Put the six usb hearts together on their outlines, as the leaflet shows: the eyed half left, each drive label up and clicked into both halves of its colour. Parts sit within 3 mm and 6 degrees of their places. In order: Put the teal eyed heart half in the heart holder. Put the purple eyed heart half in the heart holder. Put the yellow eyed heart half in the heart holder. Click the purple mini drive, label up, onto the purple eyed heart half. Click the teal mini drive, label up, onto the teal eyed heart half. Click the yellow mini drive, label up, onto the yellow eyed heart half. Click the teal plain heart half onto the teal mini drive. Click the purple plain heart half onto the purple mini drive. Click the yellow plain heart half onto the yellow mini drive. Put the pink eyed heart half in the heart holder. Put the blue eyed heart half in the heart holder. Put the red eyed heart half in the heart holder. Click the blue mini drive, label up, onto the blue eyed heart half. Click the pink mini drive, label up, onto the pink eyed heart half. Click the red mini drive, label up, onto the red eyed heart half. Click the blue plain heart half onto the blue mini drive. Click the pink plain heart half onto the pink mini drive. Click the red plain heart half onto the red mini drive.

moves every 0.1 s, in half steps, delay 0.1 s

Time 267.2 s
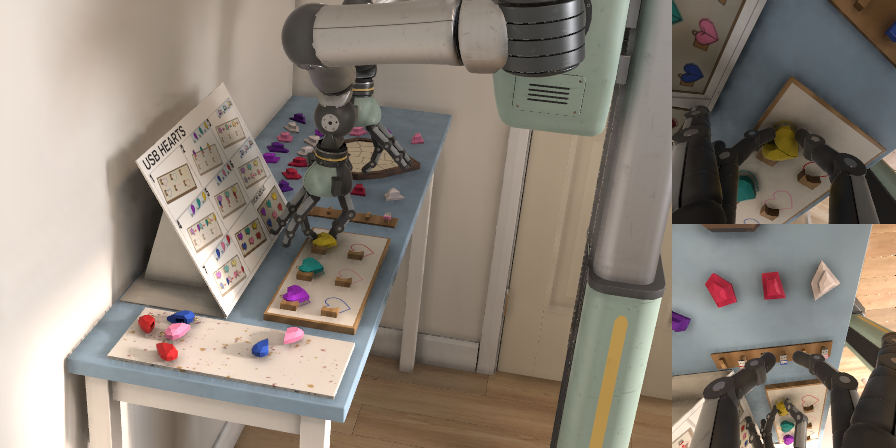C526 R520694715503599485597493478018t500481644i523602629m500518646r477602629e573584757 L505708666495600500595504531020t500521645i523413641m500484646r477422645e497596603

L496500472
hold
hold
L497502480
L499504486
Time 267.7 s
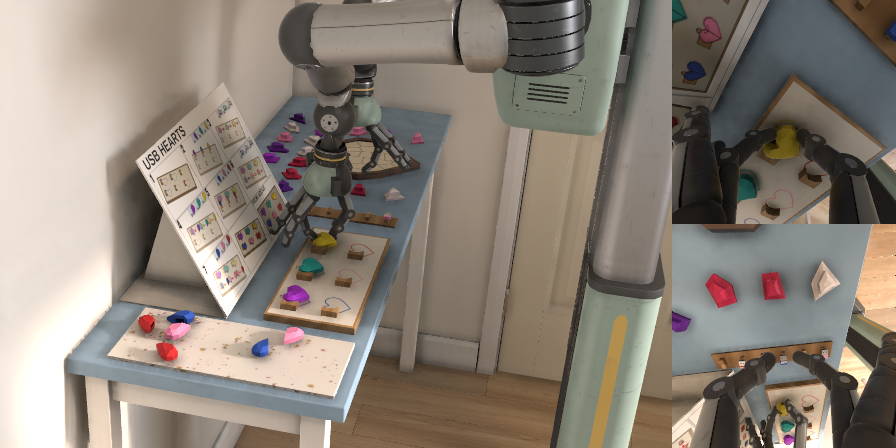C526 R520694715503599485597493478018t500481644i523602629m500518646r477602629e573584757 L505707665496600501595504532020t500522645i523413641m500485646r477422645e497596601

L502502491
L503502495
hold
Lt500484494m500521490
hold
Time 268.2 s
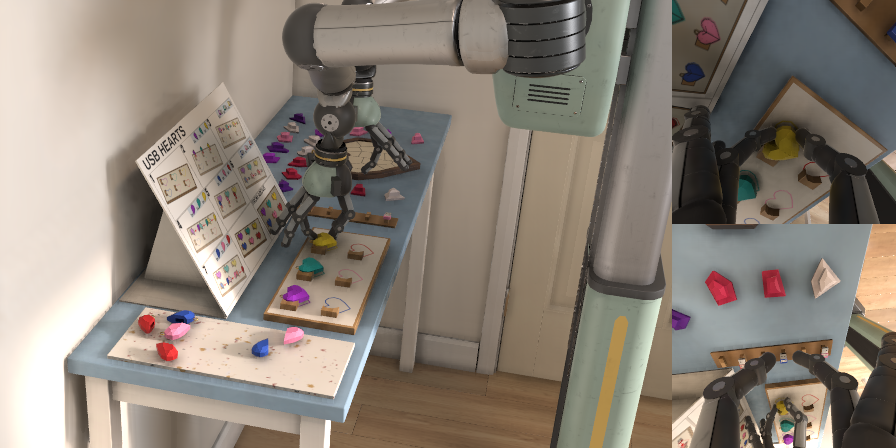C526 R520693714503599485597493478018t500481644i523602629m500518646r477602629e573584757 L505708665495600499595505532020t500522645i523413641m500484646r477422645e498596603

hold
hold
hold
hold
L501500496t500492498m500511496
L500500498t500501500m500501500
